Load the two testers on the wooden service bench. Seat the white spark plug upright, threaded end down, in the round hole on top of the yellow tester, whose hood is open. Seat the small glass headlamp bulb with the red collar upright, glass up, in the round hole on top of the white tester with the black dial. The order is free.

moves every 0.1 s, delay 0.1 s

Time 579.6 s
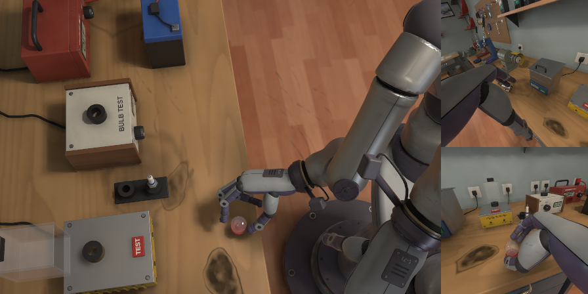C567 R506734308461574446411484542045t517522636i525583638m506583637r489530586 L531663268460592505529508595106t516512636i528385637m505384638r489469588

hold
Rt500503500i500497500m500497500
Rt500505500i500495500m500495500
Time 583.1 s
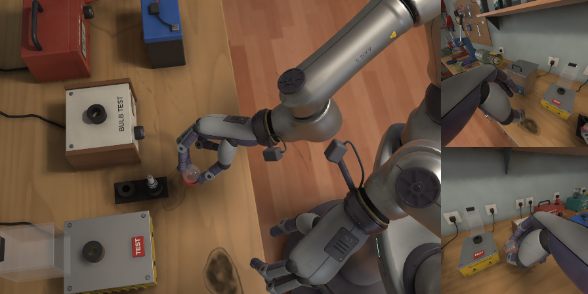C567 R482699326451574455421484560022t516532637i524572638m506568637r489528571 L513676283448583518546510588038t517476637i525422638m505422638r489469588

R461489529500511500500 L468524527504514512500t500501500m500501500
R460493529500512501500 L468524527504514512500t500496499i500505499m500504499r500501499
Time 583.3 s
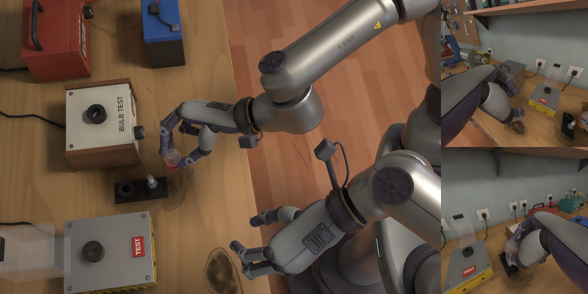C567 R474695333448575459427485566022t516532637i524572638m506568637r489528571 L506681289443578526554512583034t517474637i525423638m505424638r489469588

R459497529500512501500 L467525527504514513500t500498500i500501500m500501500r500501500
R458498530500511501500 L467526528504513513500
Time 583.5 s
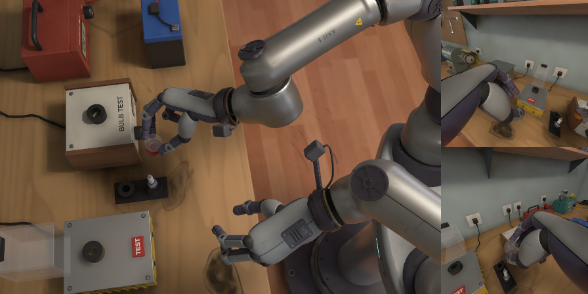C567 R465694339444575464433485572022t516532637i524572638m505568637r489528571 L499686296440572534561515578031t517473637i525426638m505425638r489469588

R458500530500511501500 L466526528503513511500r500500501
R460500529500510501500 L467525528503512510500i500499500m500499500
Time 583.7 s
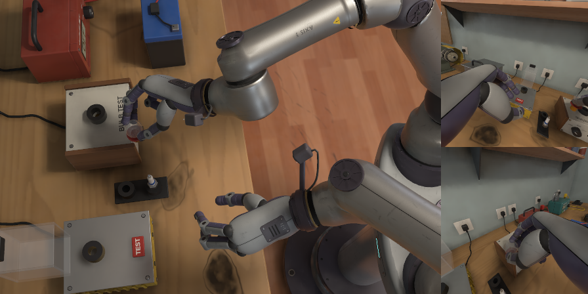C567 R455694346441575469439485578022t516532637i524572638m505568637r489528571 L491692303437566542567519571031t517473637i525425638m505425638r489470588

R460501528500509501500 L469523527503509508500
R462501528500507501500 L473520524502506506500
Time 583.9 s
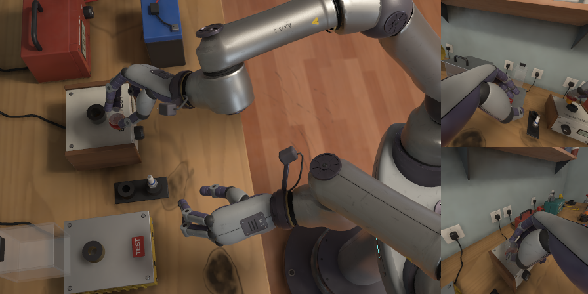C567 R446694353439574473445485582022t516532637i524572638m506568637r489528571 L484697309438561549572522566031t517473637i525425638m505425638r489470589

R466502524500505501500 L477516519501503504500
R471504522 L482512516
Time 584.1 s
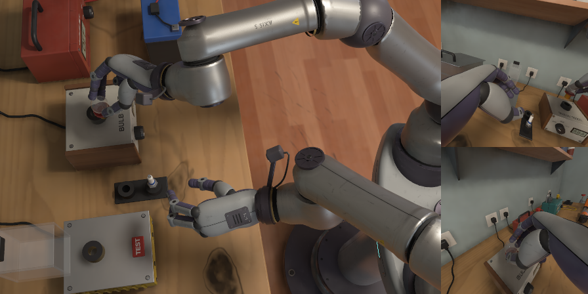C567 R438694359438574476449485585022t516532637i524572638m506568637r489528571 L479701314437558552574523563032t517473637i525424638m506424638r489470589

R480508514t502508499 L490506509
R489510508
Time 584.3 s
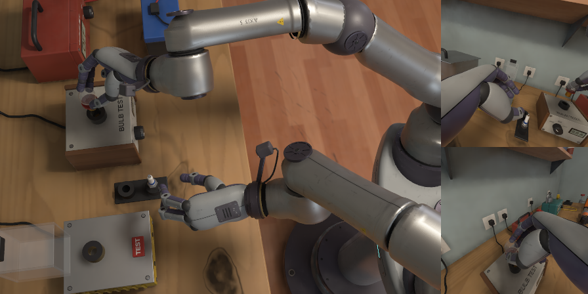C567 R433696364437574477450485585022t516532637i524572638m505568637r489528571 L475704317437558552574524563032t517473637i525424638m506424638r489470589

R495507502
hold
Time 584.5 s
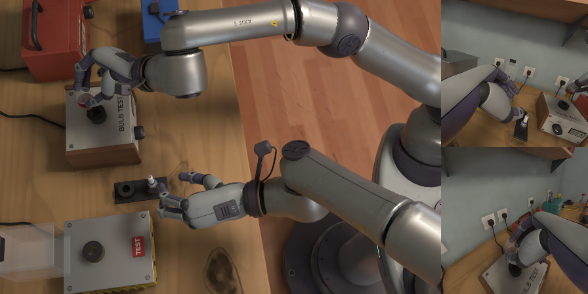C567 R431698365437574477450485585022t517532637i524572638m505568637r489528571 L475704317437558552574524563032t517473637i525424638m505424638r489470589

hold
hold
R501504501499500498500
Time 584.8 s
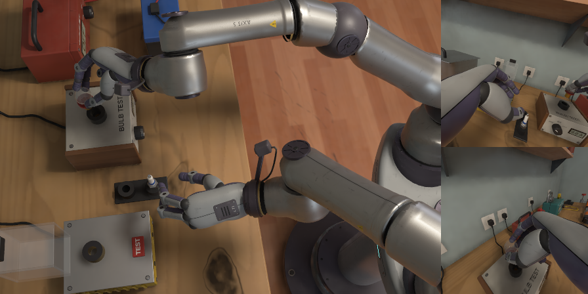C567 R430698365437574477450484585022t517532637i524572638m505568637r489528571 L475703317437557552574524563032t517473637i525424638m506424638r489470589

R502508502498500496500
R502510502498500496500
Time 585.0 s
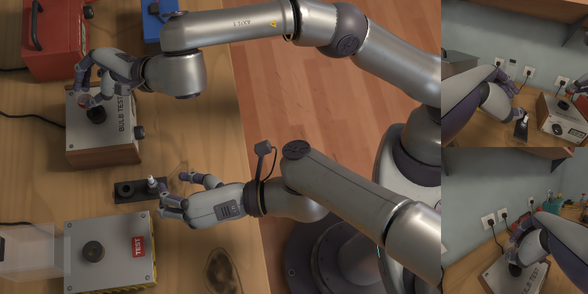C567 R431699365438575476450486585022t517532637i524572638m506568637r489528571 L475703317437557552574524563032t517473637i525424638m505424638r489470589

R502509501498500497500
R501508500499500498500
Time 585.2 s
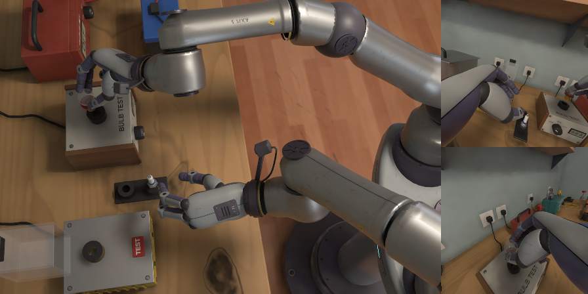C567 R431701365440576475450488586022t517532637i524572638m506568637r489528571 L475703317437557552574524563032t517473637i525424638m506424638r489470589

R501505500
R501503500500500499500
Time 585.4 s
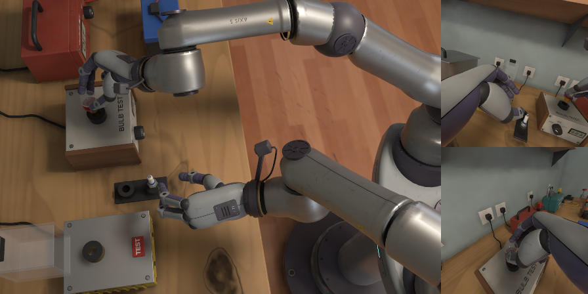C567 R432703365441577474449490586022t517532637i524572638m506568637r489528571 L475703317437557552574524563032t517473637i525424638m506424638r489470589

hold
hold
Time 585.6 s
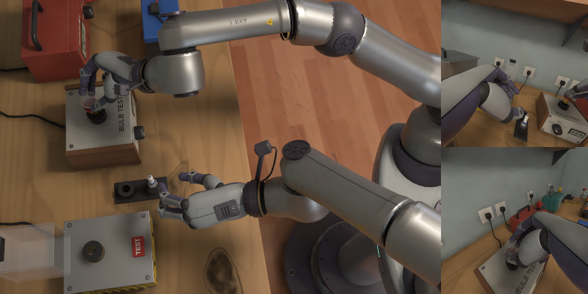C567 R432703365442577474449490586022t517532637i524572638m505568637r489528571 L475703317437557552574524563032t517473637i525424638m506424638r489470589

hold
R500502500
R500503500
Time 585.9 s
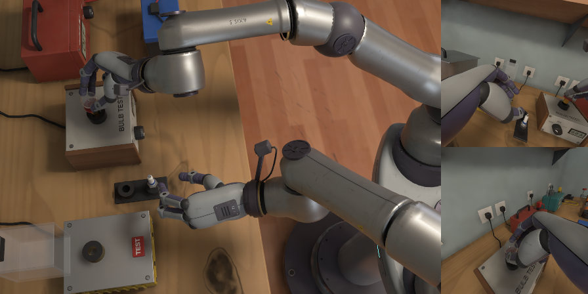C567 R432703365442577474449491586022t517532637i524572638m505568637r489528571 L475703317437557552574524563032t517473637i525424638m506424638r489470589

R500503500t500508498i500494498
R500502499
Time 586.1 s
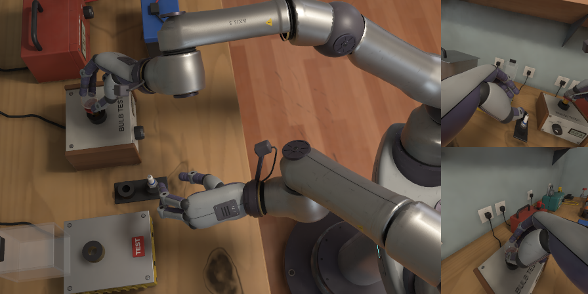C567 R432704365442577474449491586022t517532637i524572638m505568637r489528571 L475703317437557552574524563032t517473637i525424638m506424638r489470589

R500502499
R500503499
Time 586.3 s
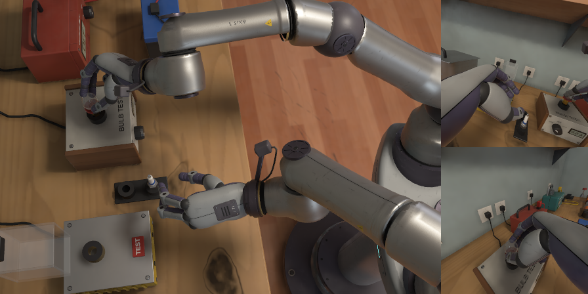C567 R432705365442577474449491586022t517532637i524572638m506568637r489528571 L475703317437557552574524563032t517473637i525424638m505424638r489470589

R500504500
R500504500
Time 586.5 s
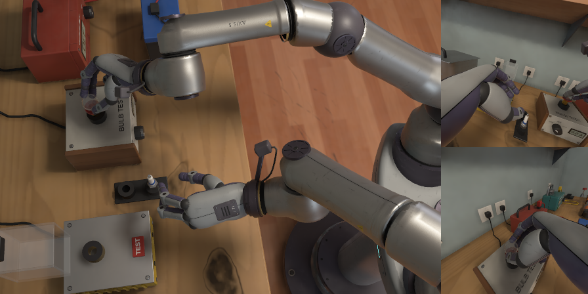C567 R432705365442577474449490586022t517532637i524571638m506568637r489528571 L475703317437557552574524563032t517473637i525424638m506424638r489470589

hold
hold
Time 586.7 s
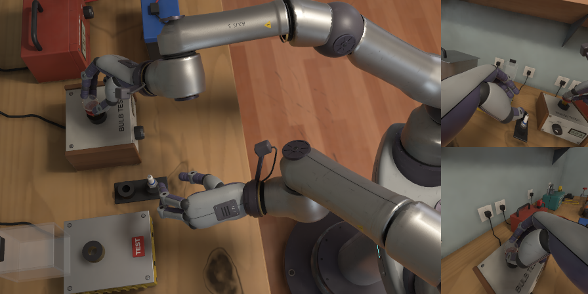C567 R432706365442577474449491586022t517532637i524571638m506568637r489528571 L475703317437557552574524563032t517473637i525424638m506424638r489470589

hold
R500503501
R500506501499500499500
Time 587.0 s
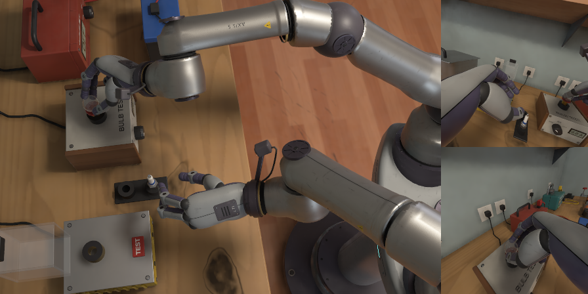C567 R432706365442577474449491586022t517532637i524571638m505568637r489528571 L475703317437557552574524563032t517473637i525424638m506424638r489470589

R499507501
R499506501499500499500
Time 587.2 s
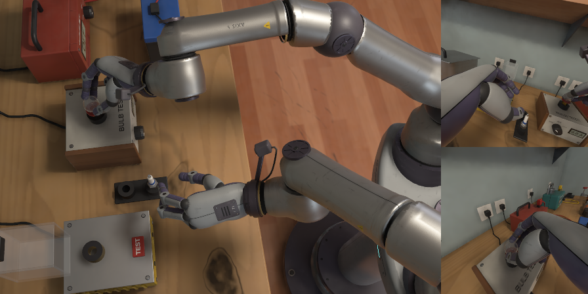C567 R432708365442577474449491586022t517532637i524571638m506568637r489528571 L475703317437557552574524563032t517473637i525424638m506424638r489470589

R500505500
R500504500
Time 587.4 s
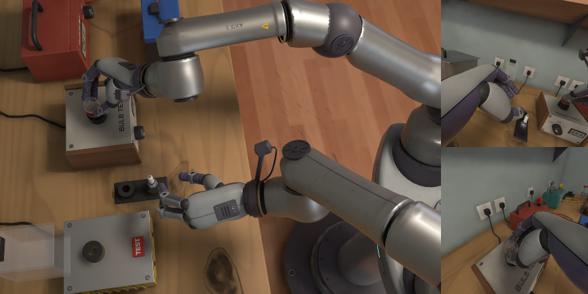C567 R432709365443578473449492586022t517532637i524571638m505568637r489528571 L475703317437557552574524563032t517473637i525424638m506424638r489470589

hold
hold
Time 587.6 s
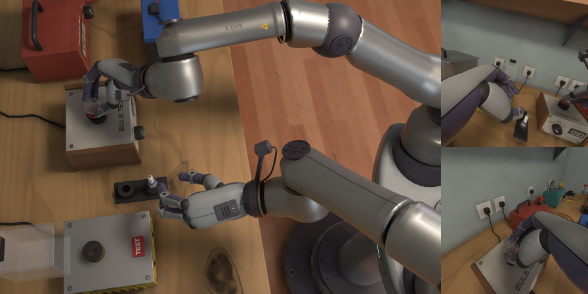C567 R432710365443578473449493586022t517532637i524571638m506568637r489528571 L475703317437557552574524563032t517473637i525424638m506424638r489470589

hold
Rt500504499i500498500m500499500
Rt500499500i500499500m500499500
Ri500501500m500501500
Rt500498500i500502500m500502500
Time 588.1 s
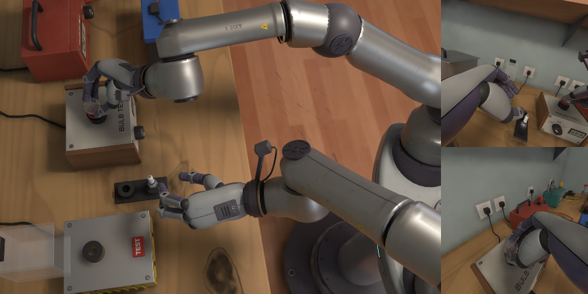C567 R432710365443578473449492586023t517530637i524572638m505568638r489528571 L475703317437557552574524563032t517473637i525424638m506424638r489470589

Rt500498500i500503500m500503500
Rt500497500i500503500m500503500
Rt500493500i501508500m500509500r500500507
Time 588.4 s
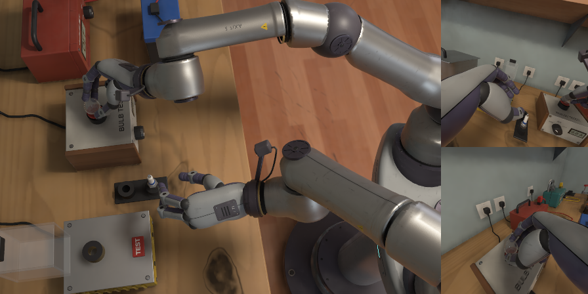C567 R432710365443578473449493586027t517529637i525574638m505571638r489528571 L475703317437557552574524563032t517473637i525424638m505424638r489470589

Rt500489500i501512500m500514500r500501510
Ri501509500r500501510
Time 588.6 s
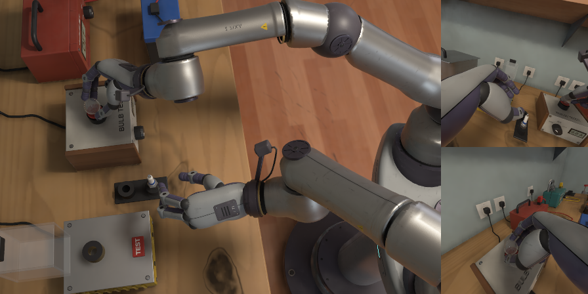C567 R432710365443578473449493586035t517525637i525579638m505575638r489528574 L475703317437557552574524563032t517473637i525424638m506424638r489470589

Rr500502510
Rr500502507
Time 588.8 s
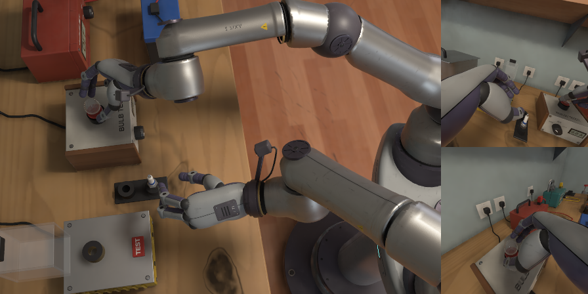C567 R432710365443578473449493586049t516519637i526585638m505584638r489529581 L475703317437557552574524563032t517473637i525424638m505424638r489470589

Rm500501500r500501505
Rr500501503
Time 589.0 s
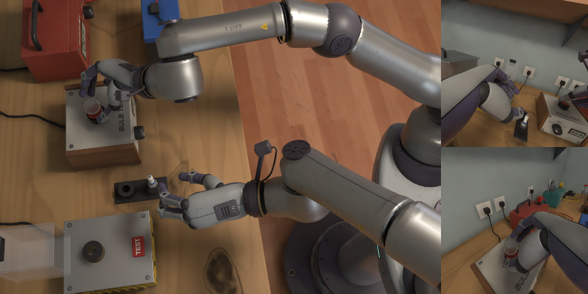C567 R432710365443578473449493586051t516517637i526585638m506585638r489530587 L475703317437557552574524563032t517473637i525424638m505424638r489470589

hold
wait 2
L504504501501497501500
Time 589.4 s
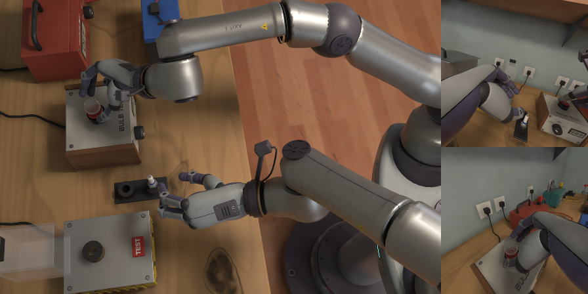C567 R432710365443578473449493586052t516517637i526585638m505585638r489531588 L475703317437557552574524563032t517473637i525424638m506424638r489470589

L510512504504493503500
R503495501 L514518507506489505500
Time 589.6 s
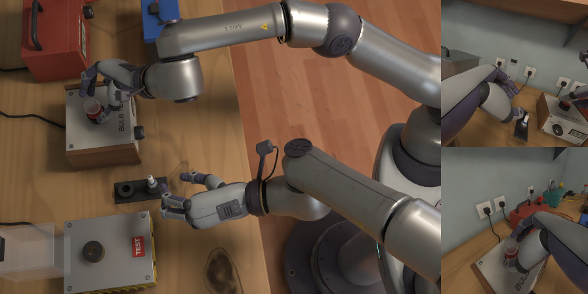C567 R432710365443578473449493586052t516517637i526585638m505585638r489531588 L476705318434556551571524566032t517473637i525424638m505424638r489470589

R507486502 L515520507507486506500
R513476502500499500500 L514520508508485506500
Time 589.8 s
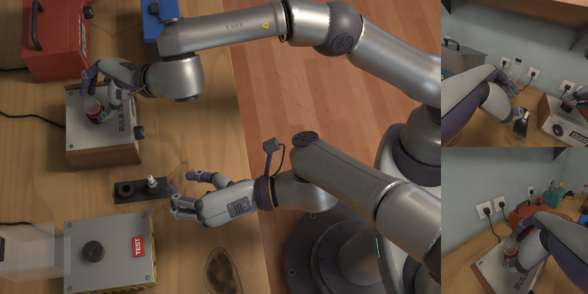C567 R433708366443578473449492586052t516517637i526585638m506585638r489531588 L479709319428551547564523573032t517473637i525424638m506424638r489470589

R519469499500497500500 L511520508508485506500
R522466496501493502500 L508521509508484506500
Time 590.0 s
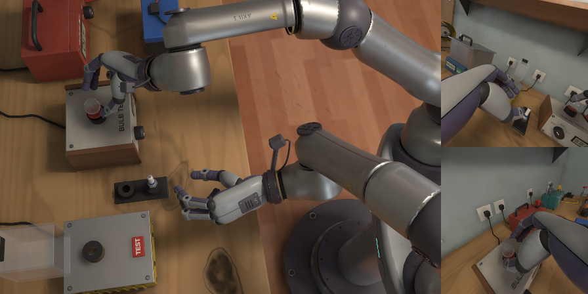C567 R436703366443578472448492585052t516517637i526586638m506585638r489531588 L482713321421544542555520581032t517473637i525424638m506424638r489470589

R523467493501487503500 L505522510508484507500
R523470490501483504500 L499522510508484507500
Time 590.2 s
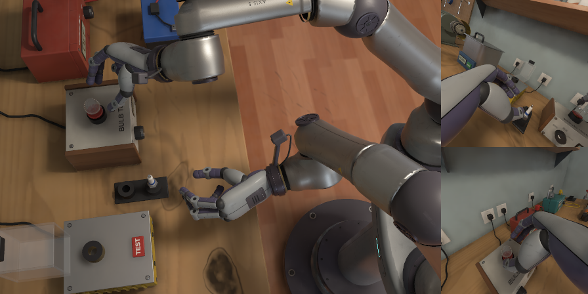C567 R441695364444577469443490581052t516517637i526586638m505585638r489531588 L483717322414538535543517588032t517473637i525424638m505424638r489470589

R521474489502482505500 L492521510508484506500
R519478487502481505500 L485519509506487505500
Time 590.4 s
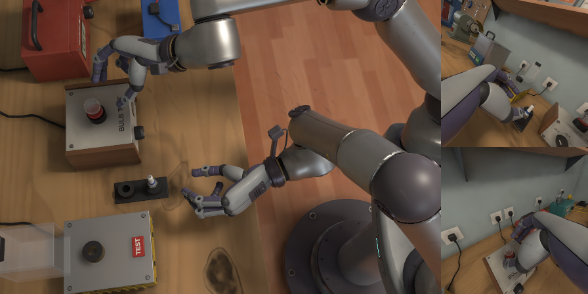C567 R446688362446575463433487573052t516517637i526586638m505585638r489531588 L482722324409532526531513594032t517473637i525424638m505424638r489470589

R519479486501481505500 L481514508504491503500
R521478483501482505500 L484509505503495502500
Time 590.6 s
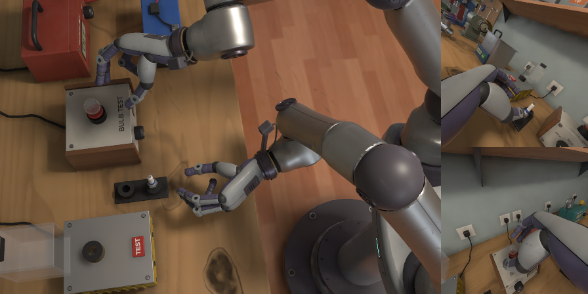C567 R450684358448574457424483563052t516517637i526586638m506585638r489531588 L478725326406528519522510597032t517473637i525424638m506424638r489470589

R522478480501483504500 L493503501
R520480481500487503500 L498500500
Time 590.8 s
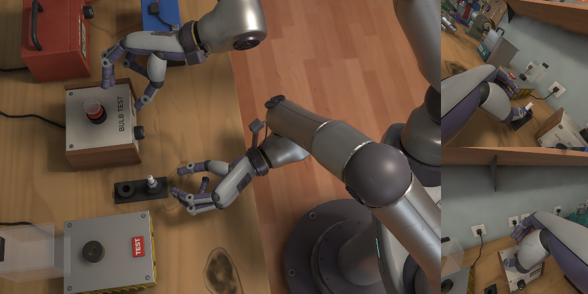C567 R455679354452573452417480552052t516517637i526586638m506585638r489531588 L475727326405526516519509598032t517473637i525424638m505424638r489470589

R517484483500493502500
R512490487500497501500 L500500500
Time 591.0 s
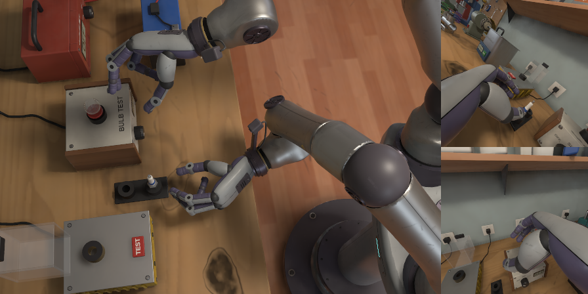C567 R460675350454572448414478545052t516517637i526586638m506585638r489531588 L475727327405526517519509598032t517473637i525424638m506424638r489470589

R505496494
hold
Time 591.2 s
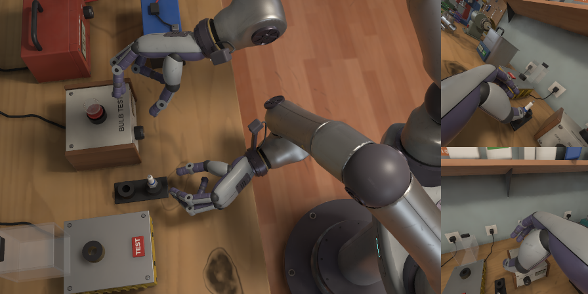C567 R462673347455572448413477544052t516517637i526586638m506585638r489531588 L475727327405526517520509598032t517473637i525424638m506424638r489470589

hold
R500501500
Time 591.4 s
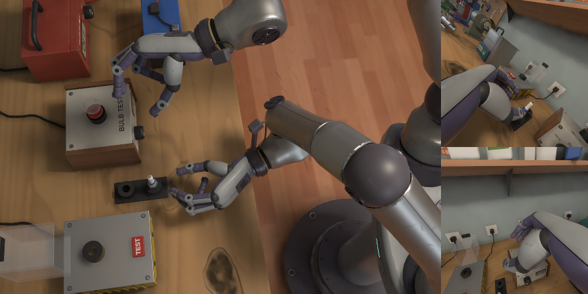C567 R462673347455572447413477544052t516517637i526586638m505585638r489531588 L475727327405526517520509598032t517473637i525424638m505424638r489470589

L496501501
L489503502
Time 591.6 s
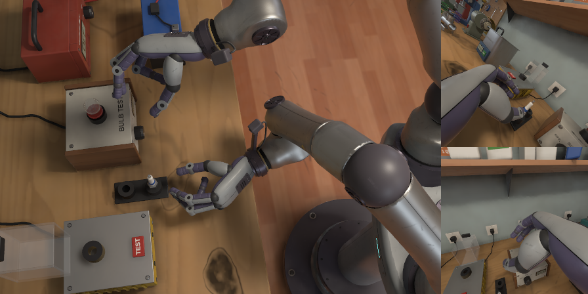C567 R462673347455572447413478544052t516517637i526586638m506585638r489531588 L475727327405526517520509598032t517473637i525424638m505424638r489470589

L483505503
L480506503
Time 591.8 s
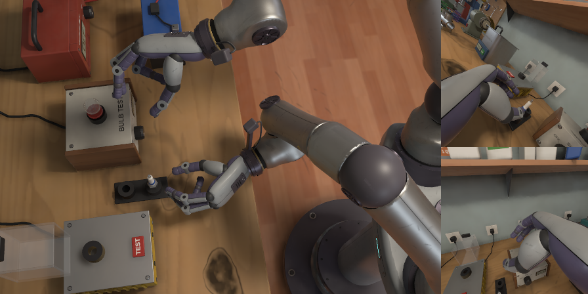C567 R462673347455572447413477544052t516517637i526586638m506585638r489531588 L472727327405526517520509598032t517473637i525424638m505424638r489470589

L479507503
L480506503
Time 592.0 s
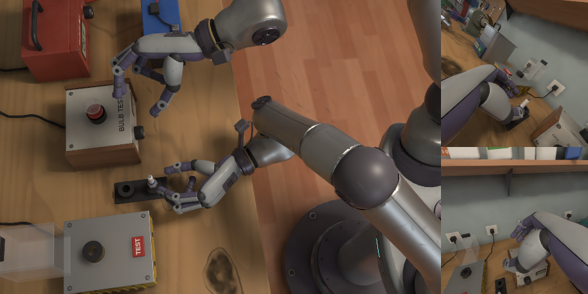C567 R462673347455572447413477544052t516517637i526586638m506585638r489531588 L467729328405526517519509598032t517473637i525424638m505424638r489470589

L483504503
L487504502
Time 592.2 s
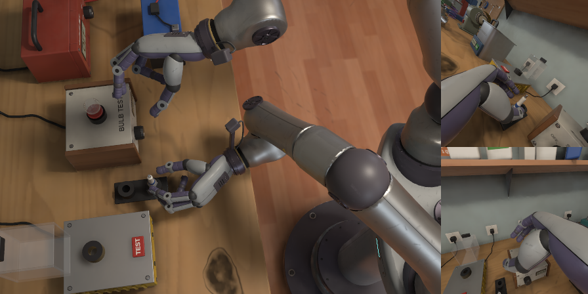C567 R462673347455572447413477544052t516517637i526586638m505585638r489531588 L463730328405526516519509598032t517473637i525424638m505424638r489470589

L492502502
L497501501
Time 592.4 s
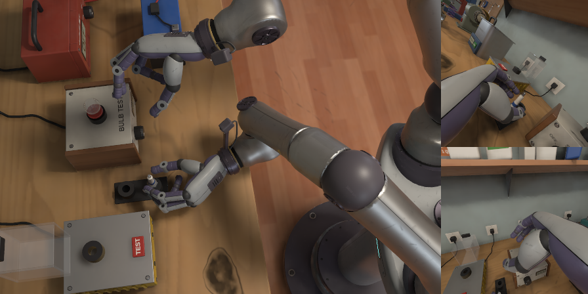C567 R462673347455572447413477544052t516517637i526586638m505585638r489531588 L460731329405526517519509598032t517473637i525424638m506424638r489470589

hold
hold
hold
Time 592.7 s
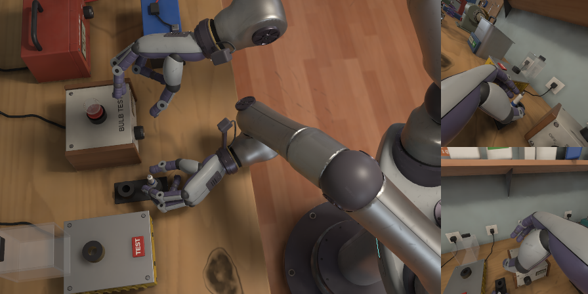C567 R462673347455572447413478544052t516517637i526586638m506585638r489531588 L460731329405526517520509598032t517473637i525424638m506424638r489470589

Lt500494500i499506500m500505500
hold
Lt500494500i499506500m500505500
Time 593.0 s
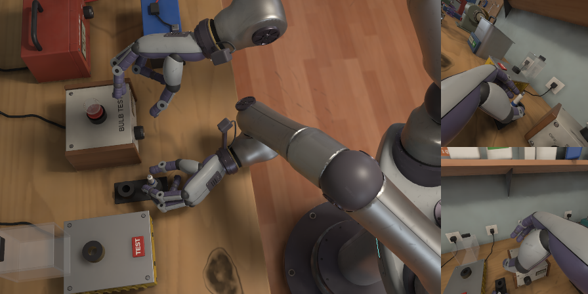C567 R462673347455572447413478544052t516517637i526586638m505585638r489531588 L460731329405526517520509598027t517470637i524427638m506427638r489470589

Lt500495500i499506500m500505500
Lt500495500i499506500m500505500
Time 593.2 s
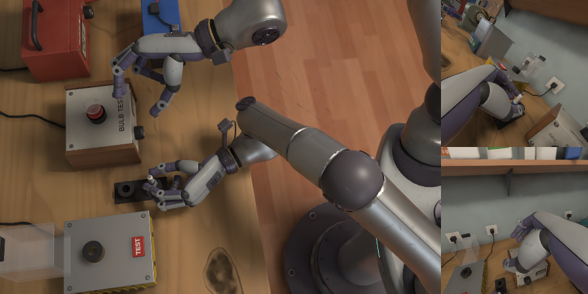C567 R462673347455572447413478544052t516517637i526586638m506585638r489531588 L460731329405526517520509598020t517467637i524431638m505430638r489470589

Lt500495500i499506500m500505500
Lt500495500i499506500m500505500
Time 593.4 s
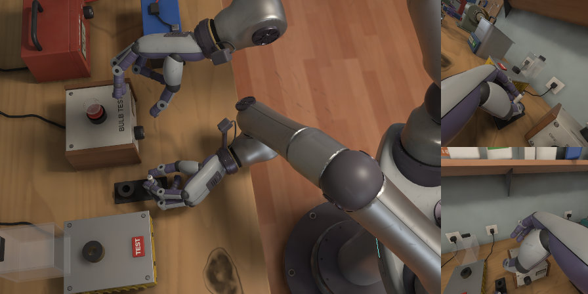C567 R462673347455572447413478544052t516517637i526586638m505585638r489531588 L460731329405526517520509598013t517464637i524435638m505433638r489470589

Lt500495500i499506500m500505500
Lt500500499i500501499m500505500
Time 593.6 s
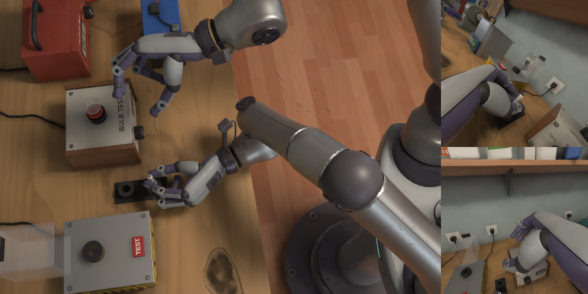C567 R462673347455572447413478544052t516517637i526586638m505585638r489531588 L460731329405526517520509598009t517462637i523437639m505436638r489470589

Lm500505500
Lt500493498i500505498m500501499r500500499
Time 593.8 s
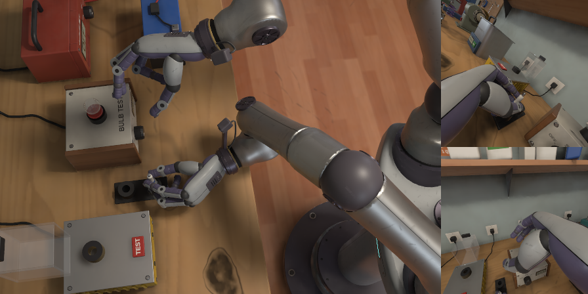C567 R462673347455572447413478544052t516517637i526586638m505585638r489531588 L460731329405526517520509598009t517463637i523437639m505438638r489470589

Lt500488497i499508498m500501498r500501496
Lt500487497m500502498r500502495
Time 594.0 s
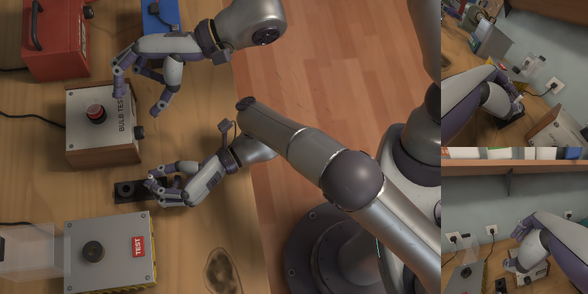C567 R462673347455572447413478544052t516517637i526586638m506585638r489531588 L460731329405526517520509598008t517463637i523438638m506438638r489470588

Lr500501495
Lt501490497m500504498r500501495
